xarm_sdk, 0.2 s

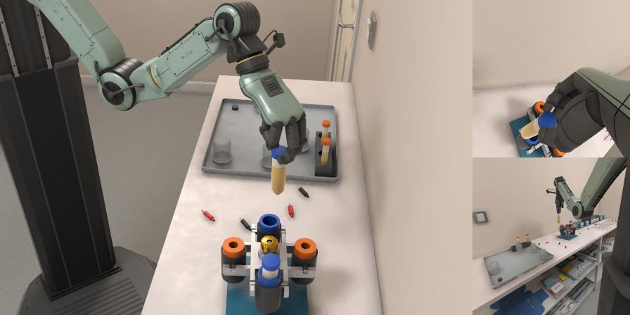R 654 302 294, -1 1 -100, 100 4 -1, 26, tips 20 31 148, 31 77 150, 8 76 150, -13 52 68. Base. Camera 1317 -233 883, -68 44 -58, 54 84 0
arm.set_servo_cartesian([654.2, 301.5, 294.2, -179.5, -0.4, 92.2])
arm.set_gripper_position(194)
arm.move_thumb(19.7, 31.2, 148.5)
arm.move_index(30.9, 77.2, 150.1)
arm.move_middle(7.9, 76.2, 150.3)
arm.move_ring(-13.4, 51.9, 67.8)
base.move(0.0, 0.0, 0.0)

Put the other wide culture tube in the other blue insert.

arm.set_servo_cartesian([674.0, 273.7, 295.1, -180.0, -0.1, 89.2])
arm.set_gripper_position(86)
arm.move_thumb(19.7, 42.2, 146.0)
arm.move_index(30.5, 73.1, 148.0)
arm.move_middle(7.8, 70.8, 148.7)
arm.move_ring(-13.4, 51.9, 66.8)
